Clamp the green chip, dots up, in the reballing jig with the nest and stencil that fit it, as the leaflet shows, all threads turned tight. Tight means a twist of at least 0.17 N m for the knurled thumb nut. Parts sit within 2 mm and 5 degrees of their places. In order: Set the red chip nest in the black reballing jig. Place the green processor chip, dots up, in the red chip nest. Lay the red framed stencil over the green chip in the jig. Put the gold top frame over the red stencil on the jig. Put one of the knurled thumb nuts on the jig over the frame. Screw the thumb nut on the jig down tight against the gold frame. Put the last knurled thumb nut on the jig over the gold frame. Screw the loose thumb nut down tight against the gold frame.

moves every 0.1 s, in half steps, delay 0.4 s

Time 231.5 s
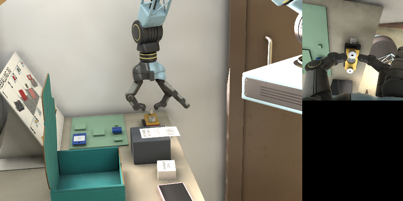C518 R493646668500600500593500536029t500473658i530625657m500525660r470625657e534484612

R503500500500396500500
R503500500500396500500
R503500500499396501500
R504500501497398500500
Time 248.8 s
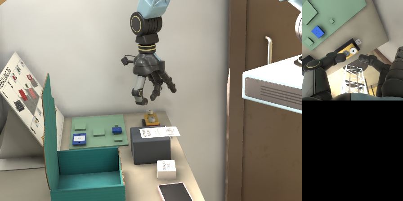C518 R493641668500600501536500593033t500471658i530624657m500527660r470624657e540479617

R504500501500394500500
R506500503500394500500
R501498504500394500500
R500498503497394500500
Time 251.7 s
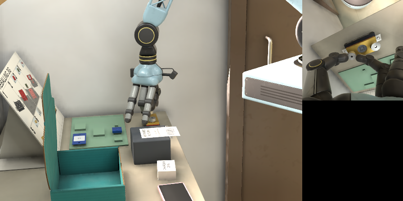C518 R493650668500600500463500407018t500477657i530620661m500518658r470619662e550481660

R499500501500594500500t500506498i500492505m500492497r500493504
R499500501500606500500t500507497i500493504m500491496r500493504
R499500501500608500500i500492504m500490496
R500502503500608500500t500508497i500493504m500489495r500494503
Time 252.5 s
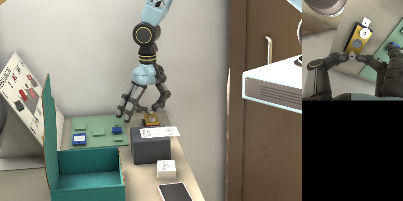C518 R493650668500600499402500481017t500478658i530600673m500518659r470601673e545480648

R501502501500606500500
R501502501500606500500
R501502501501606499500
R501502501501606499500
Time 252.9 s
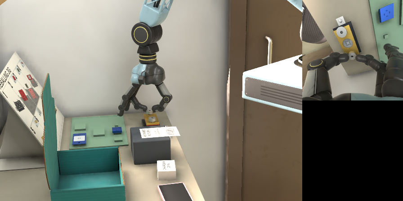C518 R493650668500600499413500550016t500478658i530596676m500518659r470596675e541481637

R501502501501606499500
R501502501501608499500
R501502501503606500500e476520439
R501502501501604501500
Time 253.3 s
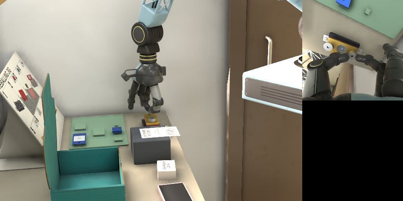C518 R493650669500600499476501597016t500478658i530595676m500517659r470596676e537483627

R501502501500602500500
R501502501501600499500
R500502500501598499500
R500502500500594500500e479530445
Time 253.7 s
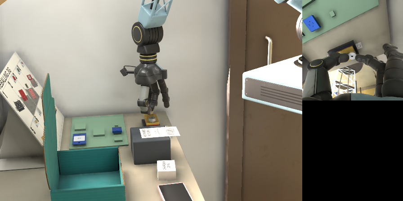C518 R493650668499600500553501585016t500478658i530595676m500517660r470596676e533486615

R503502500500592500500
R500502500501592499500
R500502500500594497500
R500502500499592499500
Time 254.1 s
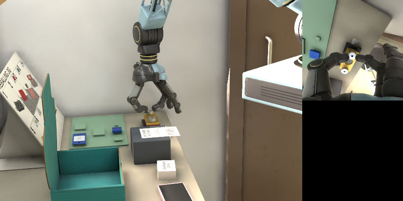C518 R493650668499600499599501517016t500479658i530595676m500517660r470596676e528491604

R500502500500590500500
R501502499500584500500
R501502499500552500500e490524473
hold
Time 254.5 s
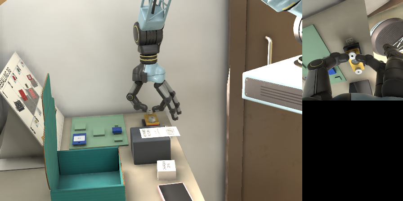C518 R493650668500600500590500457016t500479658i530595676m500518660r470596676e525497594

hold
Rt500505497m500491495r500499500
Rt500502499m500497499
Rt500499500m500501500r500501500
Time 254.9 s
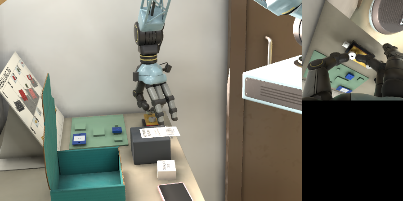C518 R493650668499600500559500419016t500479658i530595676m500517660r470596676e523502589

Rr500501500
Rt500499500m500502500
Rt500498500m500502500
Rt500496500m500504500
Rt500492501i500510495m500507500r500509495
Rt500493500i500519490r500517490
Rt500496500i500519489r500519489
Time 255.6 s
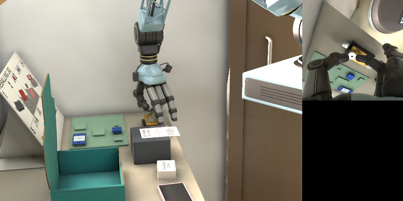C518 R493651668499600500560500420019t500477658i530595676m500519660r470596676e523502589

Ri500515490m500502500r500518488
Ri500511491r500512490
R499498501500494500500i500510492r500508493
R497484503500462500500t500501500i500505496
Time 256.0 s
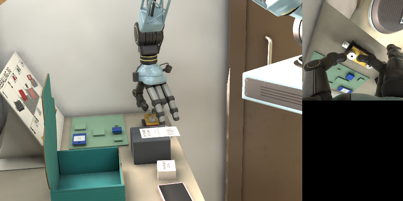C518 R493651668499600500560500420031t500471658i530612667m500525660r470611668e523502589

R499468504500426500500i500503497r500503498
R499460504500406500500
R497464500500402500500i500502498
R496474499501402499500i500504496
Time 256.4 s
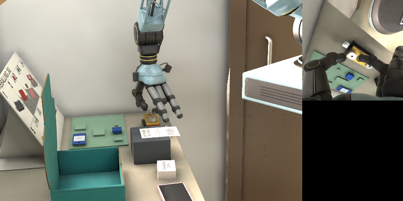C518 R493650668499600500569500427033t500471658i530623659m500526660r470623658e524500590

R499486499500404500500e521468535
R500496497500404500500
R501500499500404500500i500503497
R501500499500402500500
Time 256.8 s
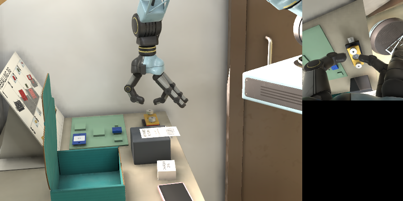C518 R492642668500600500600500491032t500471658i530622660m500526660r470625657e531489598

R503500497500402500500
R503500497500402500500
R504498499500400500500i500503497
R504498501499398499500
